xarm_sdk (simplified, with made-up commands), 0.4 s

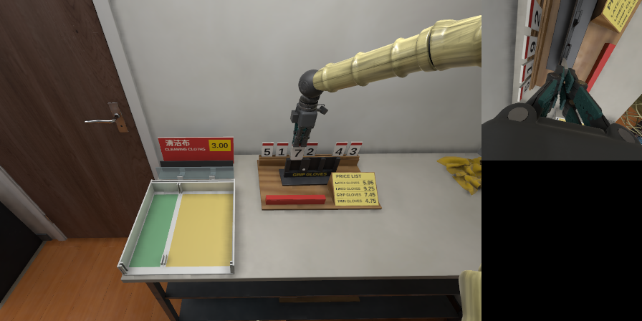R 819 -331 208, 0 1 -100, -100 10 0, 5. Base. Camera 134 -11 735, 75 -10 -65, -13 -99 0
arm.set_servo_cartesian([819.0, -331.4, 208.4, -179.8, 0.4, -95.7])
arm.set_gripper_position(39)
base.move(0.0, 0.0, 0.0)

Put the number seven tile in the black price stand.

arm.set_servo_cartesian([818.6, -332.5, 160.4, -179.8, 0.0, -95.7])
arm.set_gripper_position(3)
base.move(0.1, 0.0, 0.0)
